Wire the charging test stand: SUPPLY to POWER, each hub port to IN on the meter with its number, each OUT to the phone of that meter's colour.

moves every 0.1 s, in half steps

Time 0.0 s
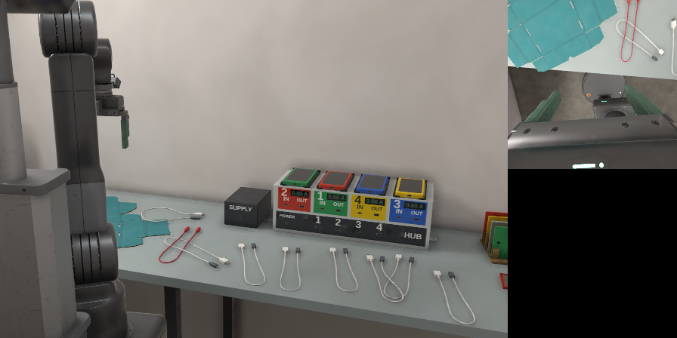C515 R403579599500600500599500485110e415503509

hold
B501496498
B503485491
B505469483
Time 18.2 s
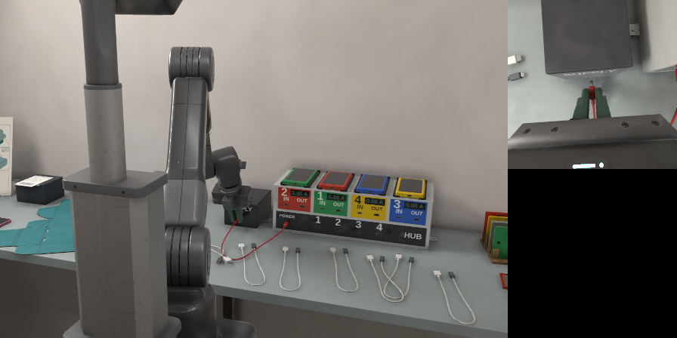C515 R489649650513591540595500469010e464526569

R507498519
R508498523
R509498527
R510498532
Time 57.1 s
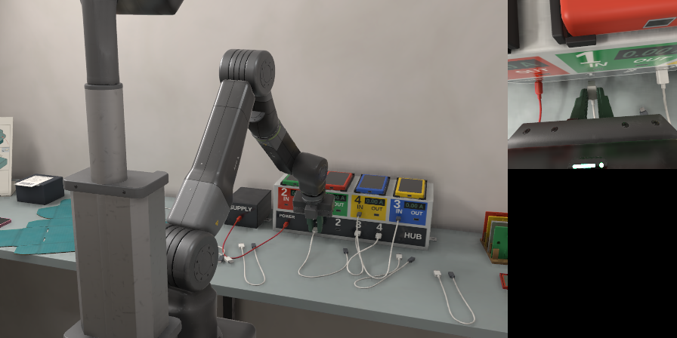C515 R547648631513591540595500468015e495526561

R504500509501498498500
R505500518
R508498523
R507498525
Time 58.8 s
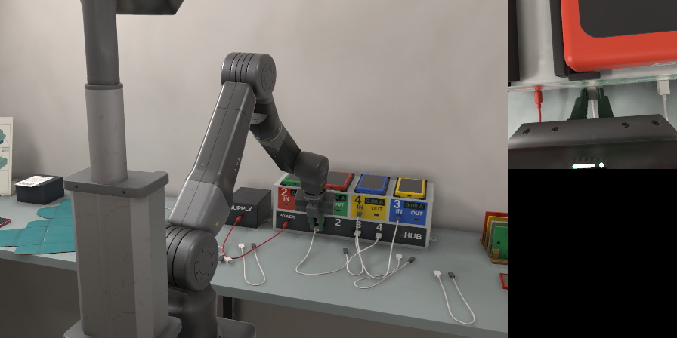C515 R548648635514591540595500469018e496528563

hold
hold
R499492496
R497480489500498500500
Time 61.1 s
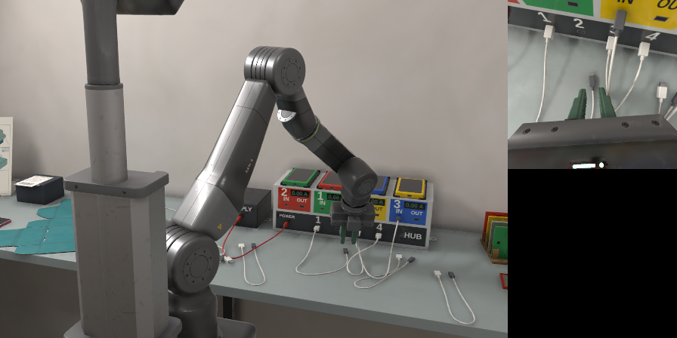C515 R565646604501591542600501497020e510524546

hold
R498498499
hold
R498500499
R498508506
R497518512
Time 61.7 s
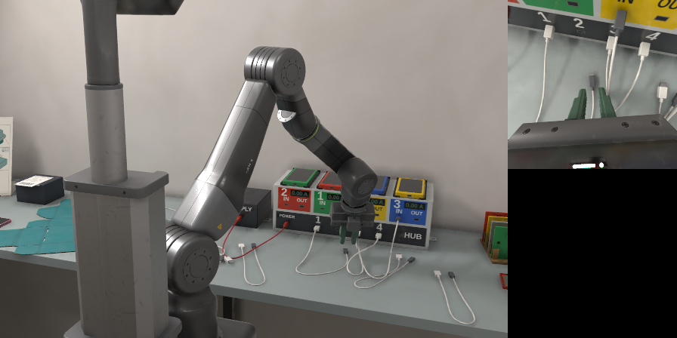C515 R565646604501591542600500497020e510524547

R497530518
R498536520
R498532520
R498522514
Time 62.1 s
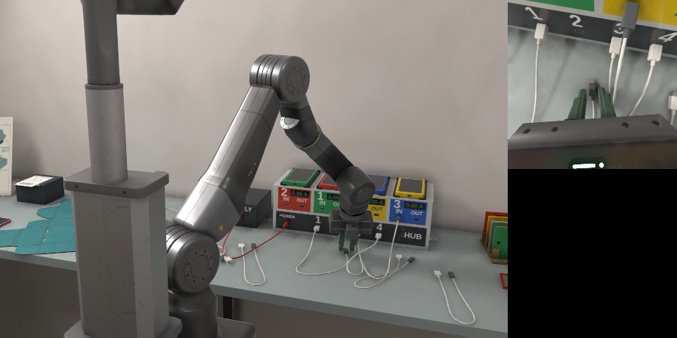C515 R565653608501591542600501497020e513529552

R498510506
hold
hold
R498498499501500498480
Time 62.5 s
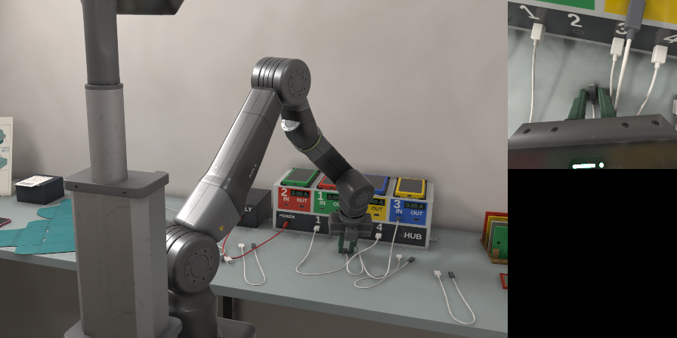C515 R566655609501591542600500497020e513530553

hold
hold
hold
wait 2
R498496499
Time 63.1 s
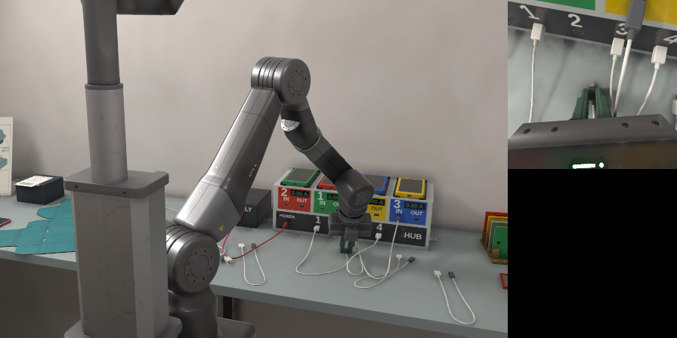C515 R566655609502591542600500497011e513530553

R499484498
R497470497
R488460505500504500500
R478454519500510500500
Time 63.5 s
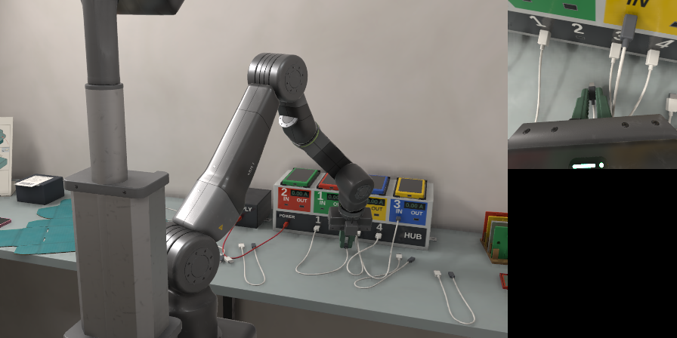C515 R565650610502591542600500495011e511527551

R465448536500516500500
R455446547500520500500
R449446554500522500500
R451446555501522498500
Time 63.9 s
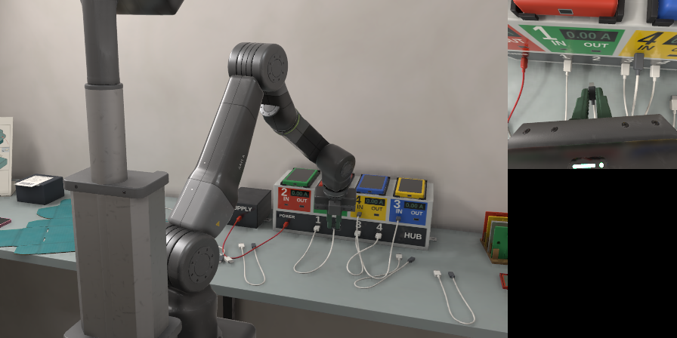C515 R556639620508591541598500481011e499522551

R457454548501520498500
R468468539502516501500
R483488530502510501500
R493506523500506500500
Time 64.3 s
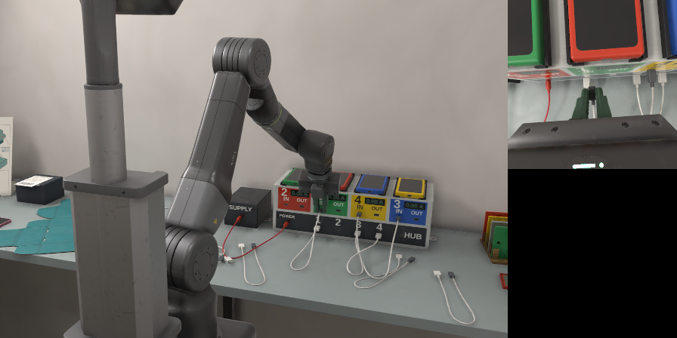C515 R550632629513590540595499470011e492520552

R499510512
hold
hold
hold
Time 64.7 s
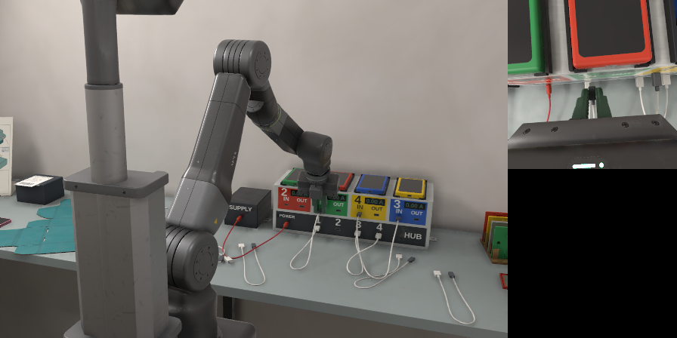C515 R550633630514591540595499468011e493521554

hold
R501498504
R503500511502498501500
R505500518
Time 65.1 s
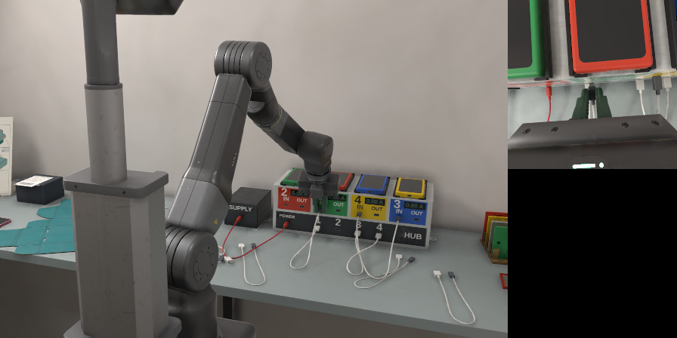C515 R550633632513590541595500469011e493522555

R506498523
R507500525
R509500527
R507500525
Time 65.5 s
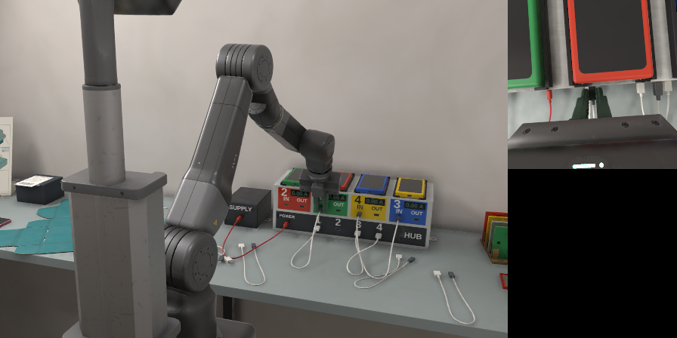C515 R551633634512591539595500469011e494524557

hold
R503500511
R500500500
R499500498505500497500
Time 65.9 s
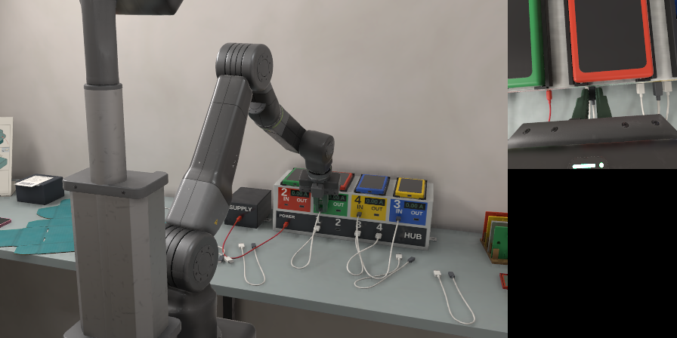C515 R551633634513591540595500469011e494523556

hold
hold
R498498501501500498510
R498498501501500498508
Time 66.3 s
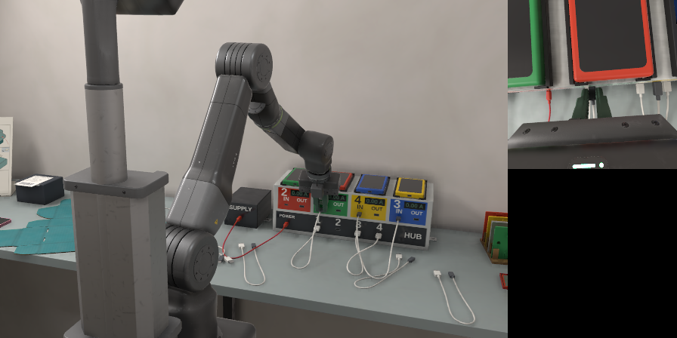C515 R551633634514590540595499469011e494523556

hold
R500498500502500501500
hold
hold
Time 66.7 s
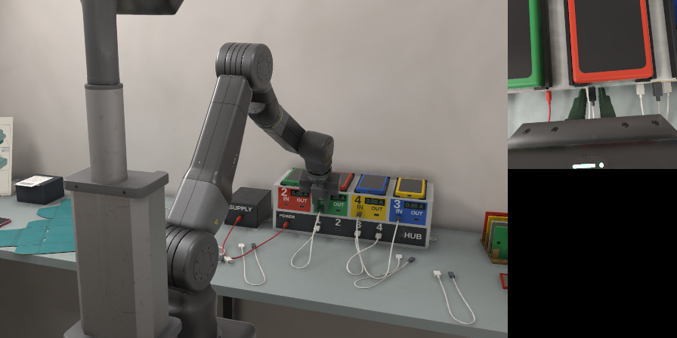C515 R551633634514590541595500469019e494523556

R497496497
R496486493
R494470486500504500500
R488448476500508500500
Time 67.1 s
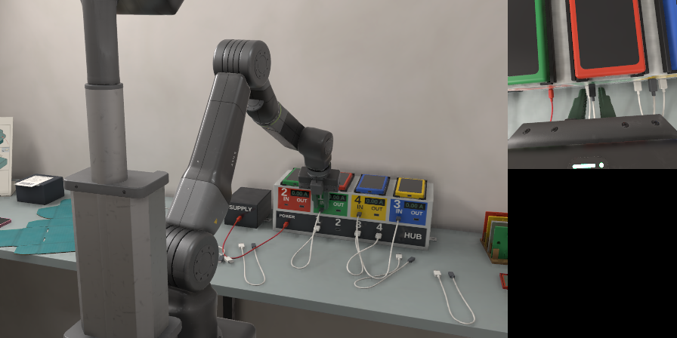C515 R550629632515590541594500467019e492521554

R477430471500512500500
R459422476500520500500
R439428487500528500500
R420452504500532500500
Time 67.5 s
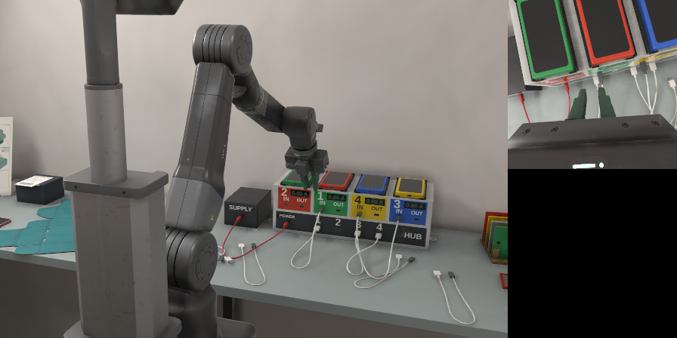C515 R540614628521590538587500452019e483513543

R407478521500534500500
R405502535500534500500
R409518542500534500500
R410528545499534502500
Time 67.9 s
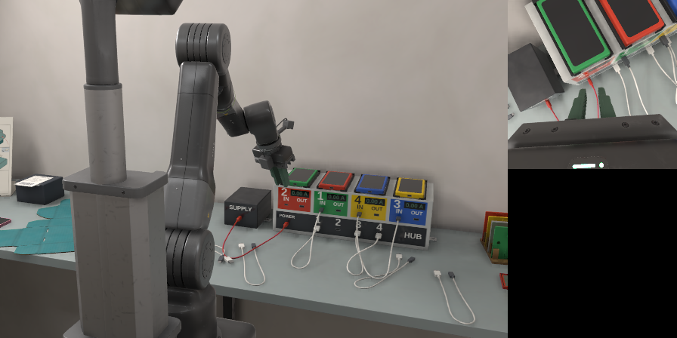C515 R520615636530590531572499431019e473512546

R410528545501532502500
R410528545502532501500
R410528545500532500500
R410528545500532500500
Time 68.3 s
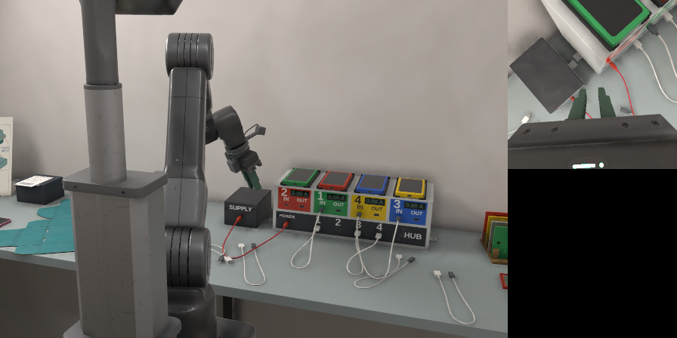C515 R500622647537590522554499416019e465518557

R410526545502532501500
R411526543501530502500
R411528543501530502500
R413528544500532500500
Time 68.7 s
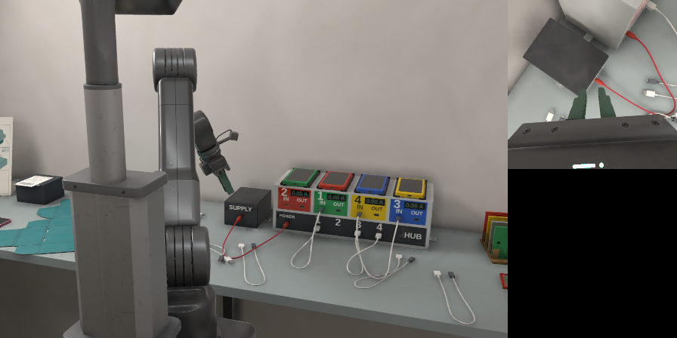C515 R480628657541590514532500405019e455526569

R411528543500532500500
R411526543502530501500
R411526543502530501500
R415526542499530502500
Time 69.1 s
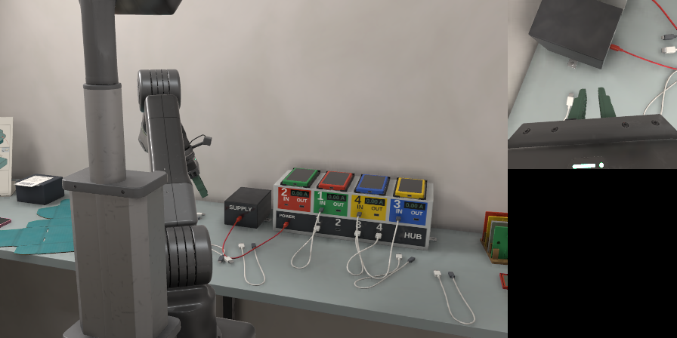C515 R460634667543590504509500400019e443540581

R421528537499528502500
R439534530500526500500
R458540521502522501500
R483540510502516501500
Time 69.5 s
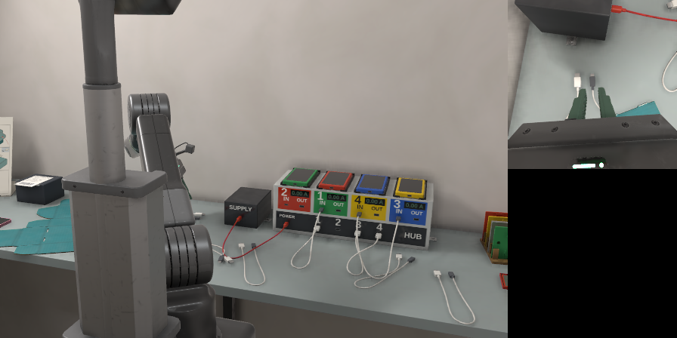C515 R448642674543590496490500400019e435555590

R499530502500510500500
R505516497
hold
hold
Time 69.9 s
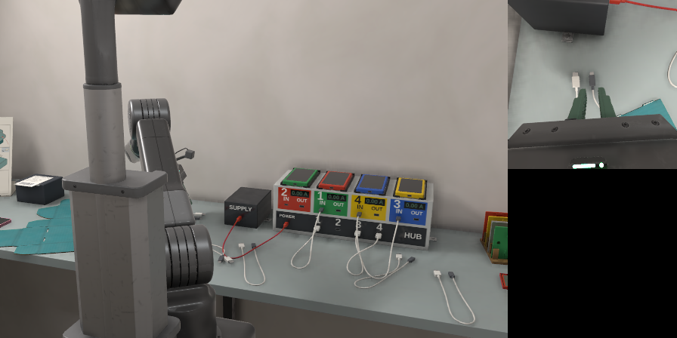C515 R449646674543590494487499401019e435559592

R501498498
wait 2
R503498497
R505498497
hold
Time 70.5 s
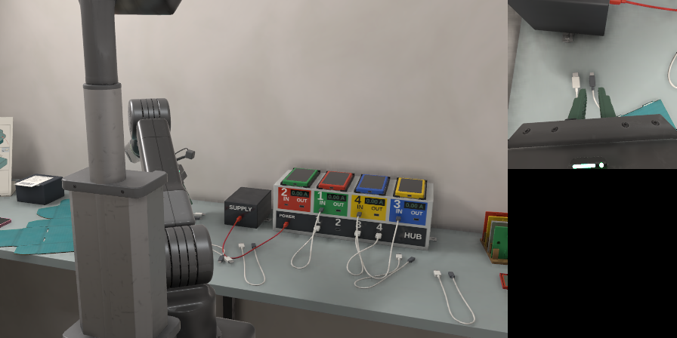C515 R449646674543590494487499401019e435559592

hold
hold
R507508496501500502500
R512518495
R518528497502502501500
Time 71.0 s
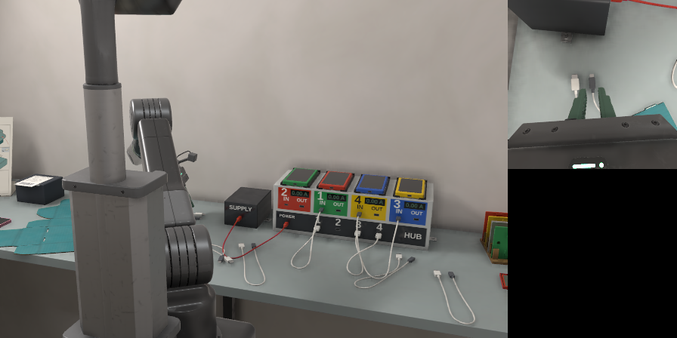C515 R451649673542591495487500401019e436558592

R522536496502502501500
R520532495
R516520496
R507508496
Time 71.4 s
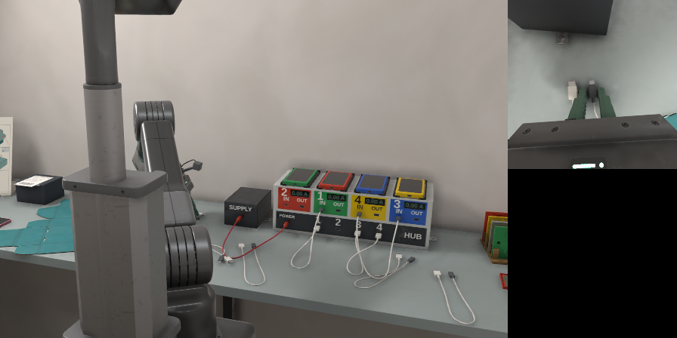C515 R455655673542591495486500401019e437560594

R503502497
hold
hold
R501498498500500500481
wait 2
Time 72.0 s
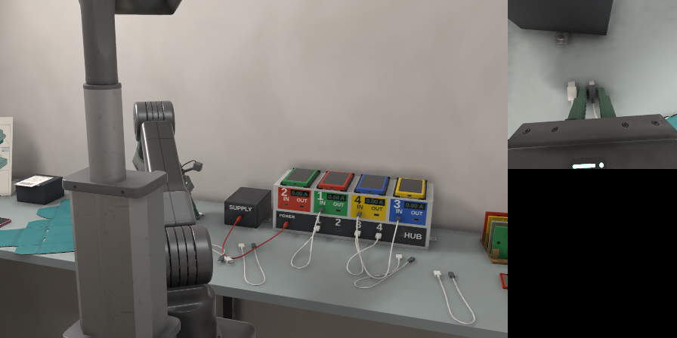C515 R454655673542591495487500401018e437560594

hold
hold
hold
R501494498
R501484498500498500500
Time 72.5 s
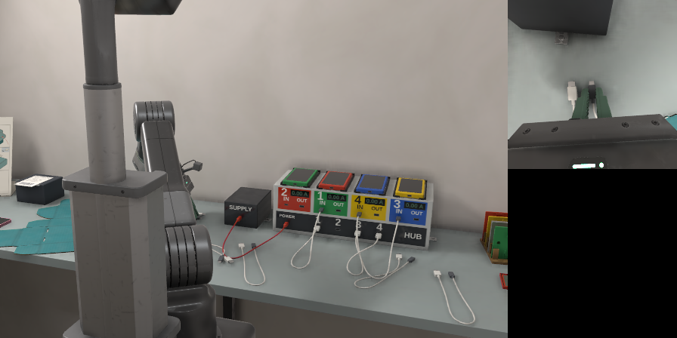C515 R454655673542591495487500401011e437560594

R501468498500494500500
R501446498500490500500
R502426494500486500500
R514412487500478500500
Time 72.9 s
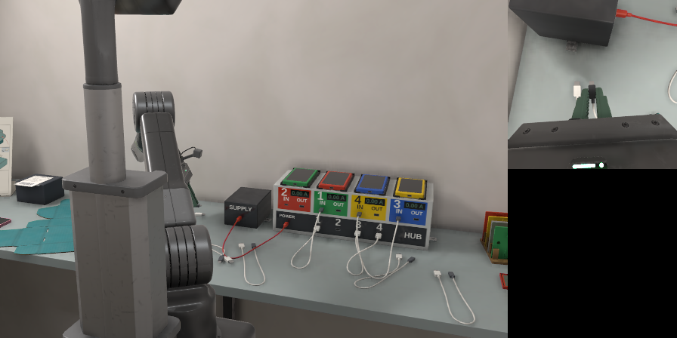C515 R455642672542591499496500400011e438554590

R529406479500470500500
R549416468500464500500
R564436458500460500500
R576458451500458500500
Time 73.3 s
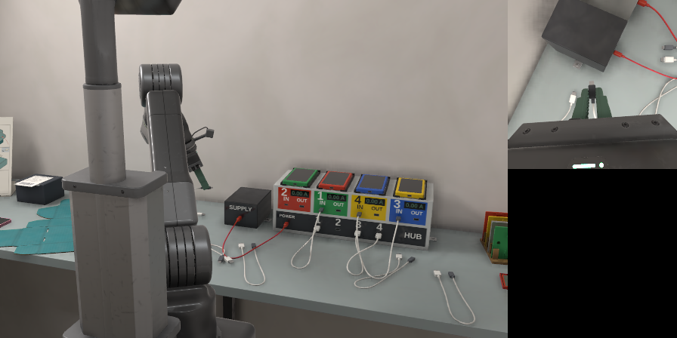C515 R466626665541591511524501403011e445536578

R584472447500456500500
R586484446498458499500
R586490446498458499500
R584494445500458500500
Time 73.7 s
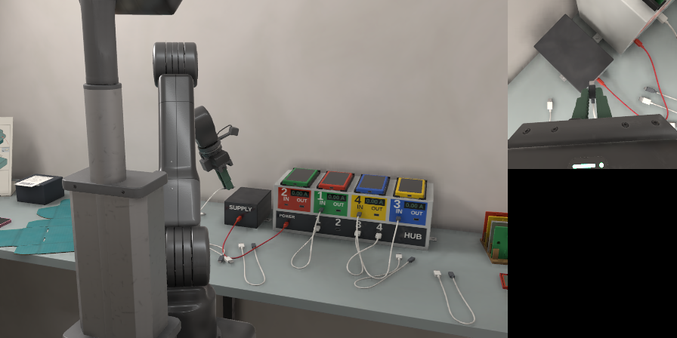C515 R482623655536591521551500414011e456523564

R584494445500458500500
R584494445500458500500
R584494445500458500500
R584492445500460500500
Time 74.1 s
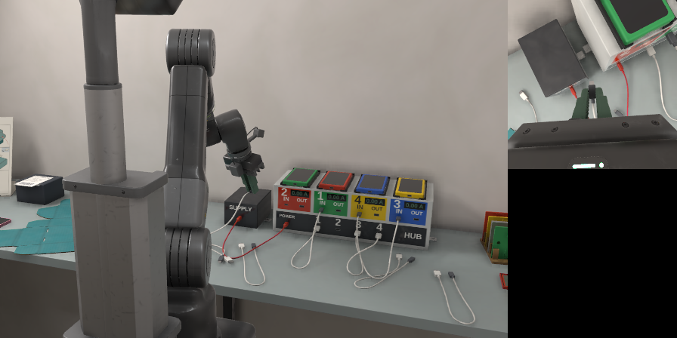C515 R503622642526591533578500437011e466516553

R581496449500460500500
R577506458499460498500
R571518470499464498500
R556534495500472500500
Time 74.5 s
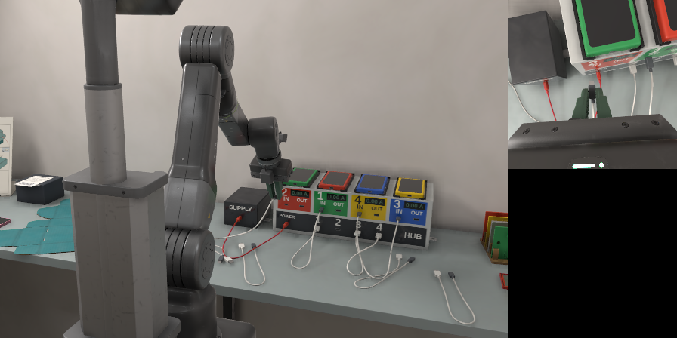C515 R519625635516591539592500461011e474514548

R539546515500480500500
R523542521499488498500
R510528517501494498500
R502512507500498500500
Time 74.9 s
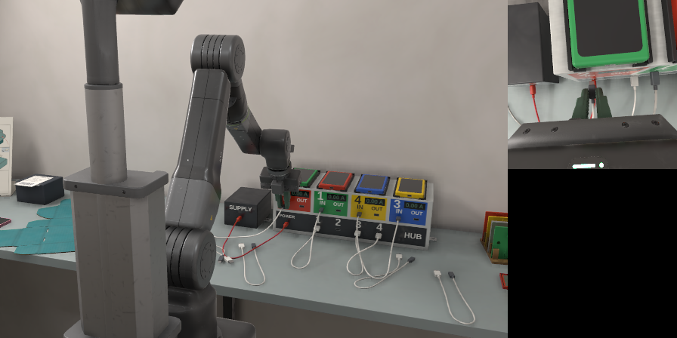C515 R524633639513591540595500468011e480518555

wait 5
R498498499
hold
R498500499
hold
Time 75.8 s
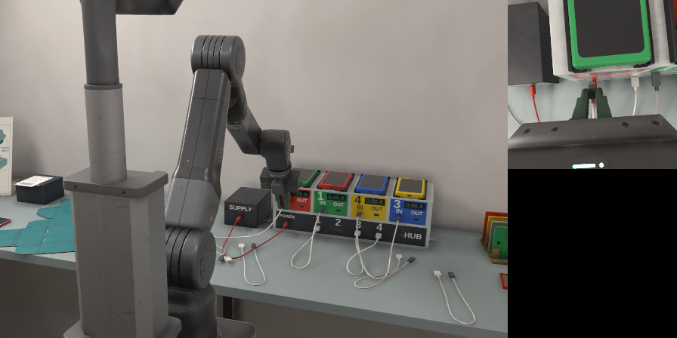C515 R523633639513591539595500468011e480519556

hold
hold
R499498502502498501500
R502498507502496499500
R506500514502498499500
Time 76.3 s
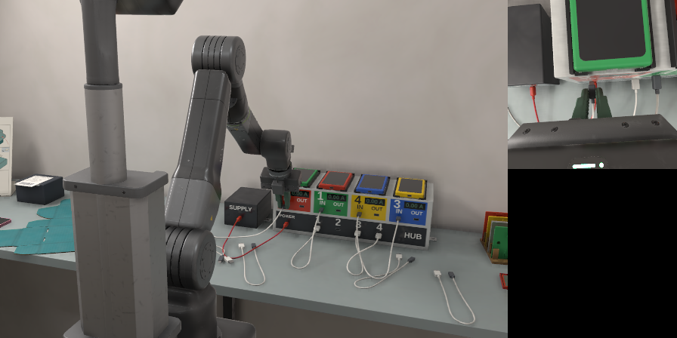C515 R524633640513591540595500470011e480519556

R507500519
R508498523
R509498527
R508498523
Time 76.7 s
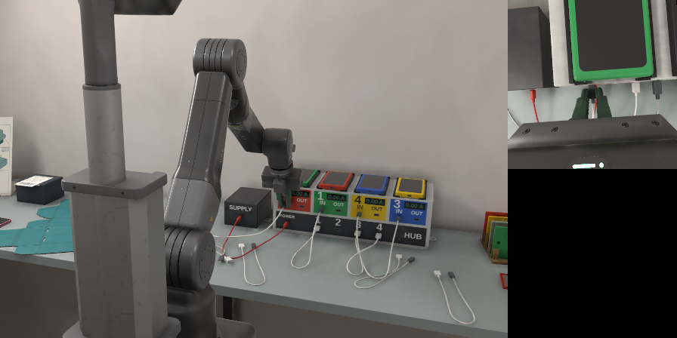C515 R524633642512592538595500470011e481521559

R507498521
R504498509
R501498498
R499498496
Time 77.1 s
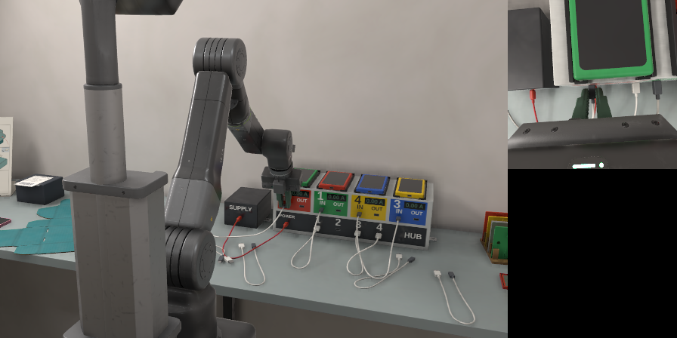C515 R525633642513591540595500470011e481520558

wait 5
R499496496
hold
hold
R499496496500500500512
hold
hold
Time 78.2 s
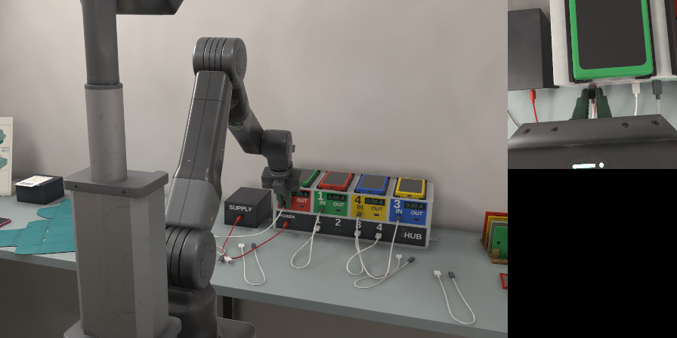C515 R525633642513590541595500470011e481520558

hold
hold
hold
R498496493
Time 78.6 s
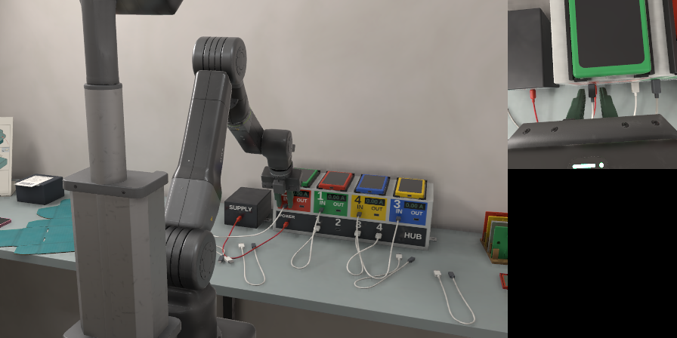C515 R524633641513590541595500470023e481520557

R494488484500498500500
R482474474500496500500
R468464468500492500500
R451468484500486500500
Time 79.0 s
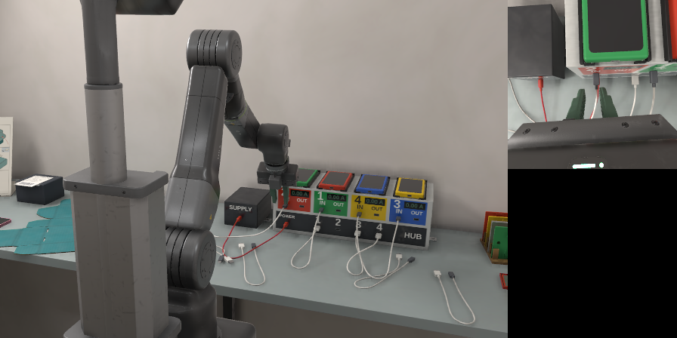C515 R521628637512590541596500473023e478516551

R438482511500480500500
R427496537500476500500
R418502553500472500500
R414504561500472500500
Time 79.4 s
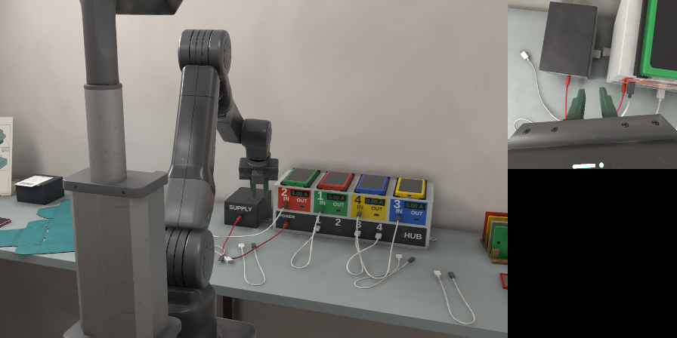C515 R503627646503590543600500493023e473516552

R411504562499472502500
R410502559499470502500
R410504559500470500500
R412502560502470501500
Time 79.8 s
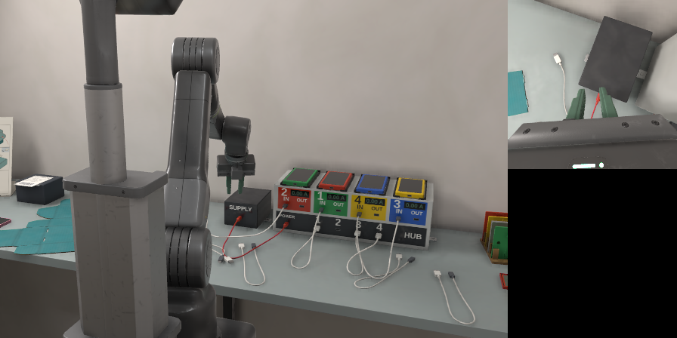C515 R484628659494591542599500515023e467520561

R412504560502470501500
R414510559500470500500
R417524557499470502500
R432540549499470502500
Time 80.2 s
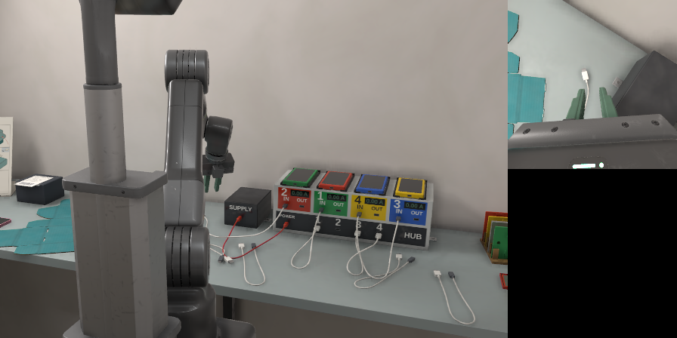C515 R465632673484591539593500537023e461527571

R453558534502474501500
R474558519502482501500
R490544507500488500500
R498526501
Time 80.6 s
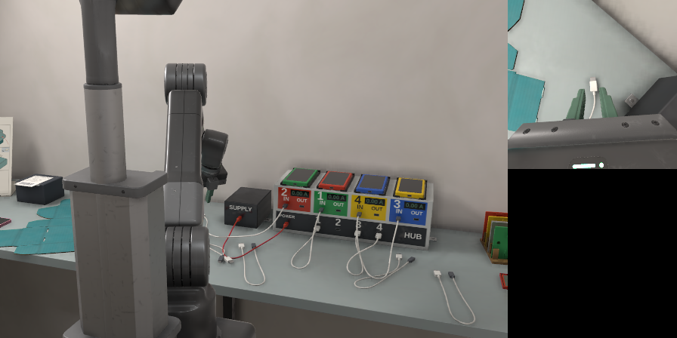C515 R460643677480591536587500549023e460536580

R501510498502498501500
hold
hold
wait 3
R502498501
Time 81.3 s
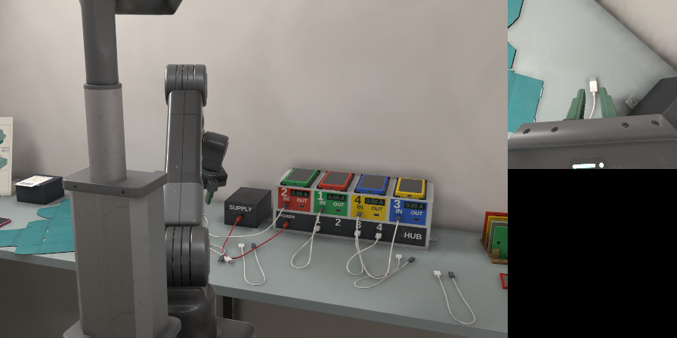C515 R460644677479591537587500549023e460536580

hold
hold
hold
R500510500
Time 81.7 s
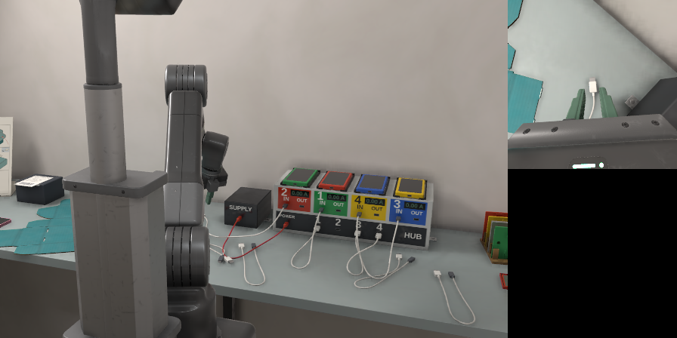C515 R460644677479591537587500549023e460537580

R499522502
R498534506
R498540508
R496538505
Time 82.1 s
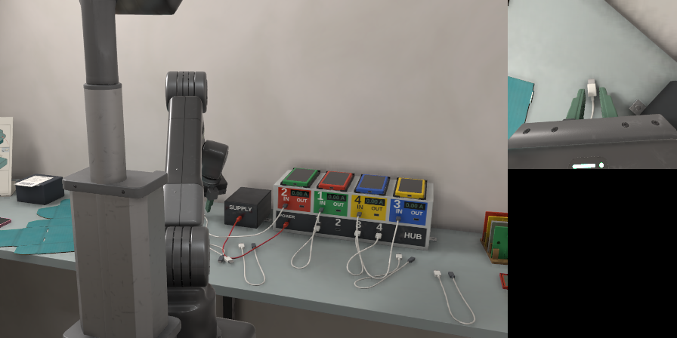C515 R460653679479591537587500549023e459541584

R497526503
hold
R500500500
hold
hold
